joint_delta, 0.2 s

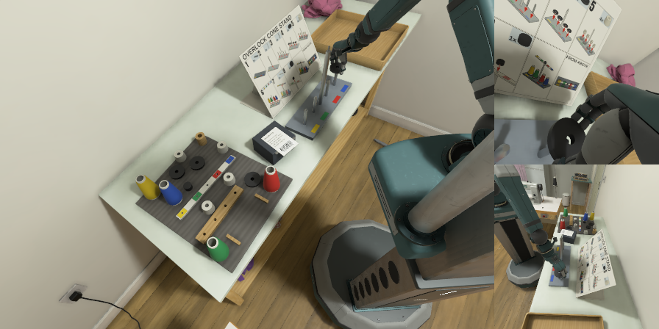R joints -10 50 96 -3 0, 675 128 915, 0 0 -100, 98 19 0, 55, tips 15 10 124, 21 81 126, 4 79 125. Torso joints 719. Base. Camera -231 465 1636, 55 7 -83, -5 -99 -11

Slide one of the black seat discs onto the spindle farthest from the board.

R500521493486500485t500503500i500499500m500499500 B500500500
